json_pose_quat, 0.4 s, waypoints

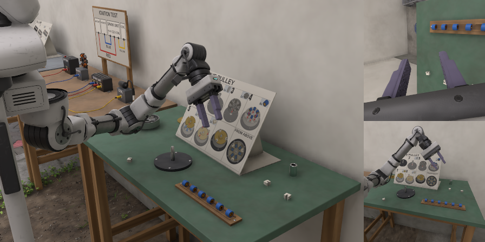R 677 -167 244, -11 -66 -75, -34 73 -59, 46. Base. Camera 104 -1110 676, 42 83 -37, 89 -46 -4
{"arm": {"position": [0.677, -0.167, 0.244], "rotation": [0.110, 0.143, -0.923, 0.339], "gripper": 0.046}, "base": [0.000, 0.000, 0.000]}

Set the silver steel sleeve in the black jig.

{"arm": {"position": [0.717, -0.172, 0.228], "rotation": [-0.001, -0.050, -0.955, 0.293]}}
